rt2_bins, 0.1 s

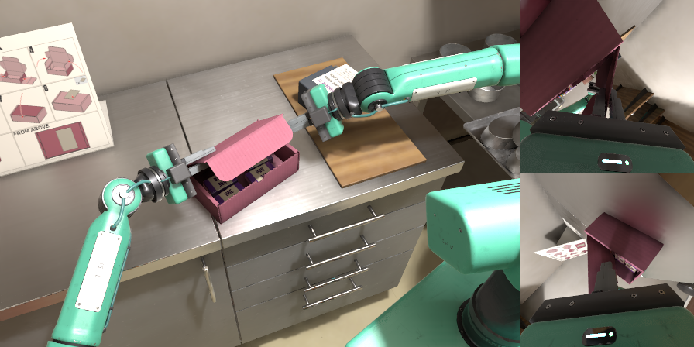R 599 -107 100, 50 72 -48, -67 -3 -74, 0. L 623 70 117, 8 -98 -16, 68 -6 73, 8. Base. Camera 48 333 786, 54 -36 -76, -60 -80 -4

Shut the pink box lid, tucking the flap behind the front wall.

0 128 127 129 128 129 128 254 128 128 128 128 128 128 255 128 128 128
